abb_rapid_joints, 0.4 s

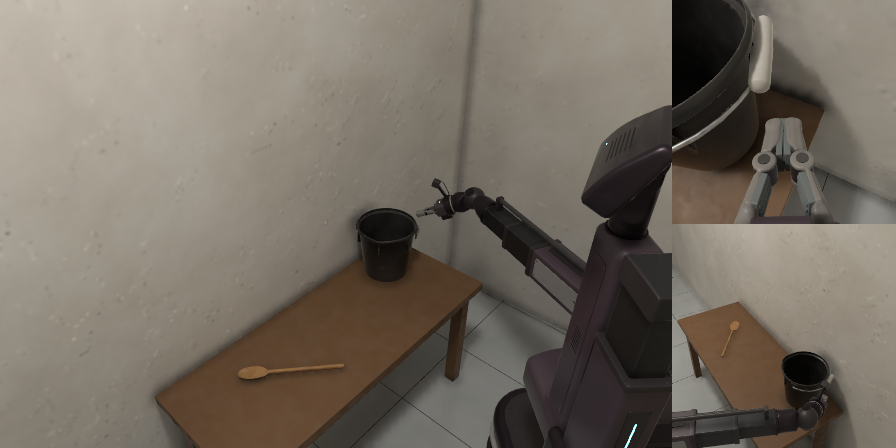R joints -20 102 95 57 -56 110, 740 401 167, 28 85 -45, 95 -31 0, 0. Torso joints 205. Camera -810 659 1188, 83 2 -56, -1 -100 -4
MoveAbsJ [-20.4,101.7,95.4,56.9,-56.1,109.8], vmax, fine, tool0;
g_MoveTo 0.0;
Set_torso [205.1];

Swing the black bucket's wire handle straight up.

MoveAbsJ [-23.0,107.9,101.7,47.0,-56.8,116.9], vmax, fine, tool0;
